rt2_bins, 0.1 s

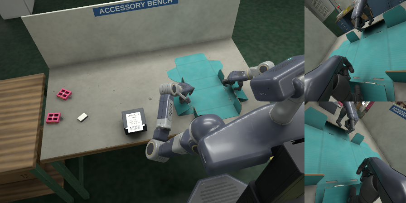R 518 -133 42, 7 12 -99, 54 83 14, 22, tips 17 21 107, 16 73 108, 6 44 74, -10 40 66, -21 39 59. L 516 128 41, 7 -11 -99, -54 83 -14, 21, tips 17 -22 106, 17 -73 108, 6 -43 74, -10 -40 66, -22 -39 59. Base. Camera -312 444 1172, 60 -8 -79, -22 -97 -6

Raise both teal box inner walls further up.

0 128 128 128 128 128 128 198 128 128 128 128 128 128 128 128 128 128 128 128 128 128 128 128 128 128 128 128 128 200 128 128 128 128 128 128 128 128 128 128 128 128 128 128 128 128 128 128
